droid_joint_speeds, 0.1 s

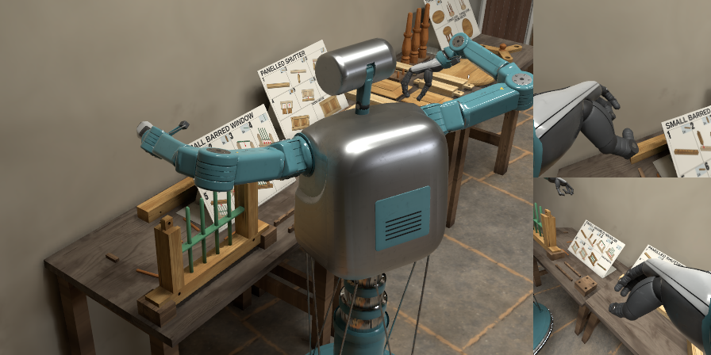R joints 63 106 -44 105 142 -72 -32, 359 -403 353, -14 33 -93, 77 63 11, 23, tips 15 28 125, 24 66 125, 6 66 125. L joints 64 128 -63 121 -26 18 172, 403 475 373, 47 -49 -73, -87 -40 -29, 28, tips 16 -17 107, 16 -77 107, 6 -44 74. Torso joints 271. Base. Camera -1388 1055 1387, 76 -39 -52, -46 -89 0

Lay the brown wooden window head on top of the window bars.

[-0.01, -0.03, 0.02, -0.02, -0.02, -0.01, 0.01, 0.75, 0.000, 0.000, 0.000, 0.000, 0.000, 0.000, 0.000, 0.000, 0.000, -0.03, -0.02, 0.02, -0.01, -0.01, -0.01, 0.01, 0.70, 0.000, 0.000, 0.000, 0.000, 0.000, 0.000, 0.000, 0.000, 0.000, 0.000, -0.014, 0.062, -0.52]
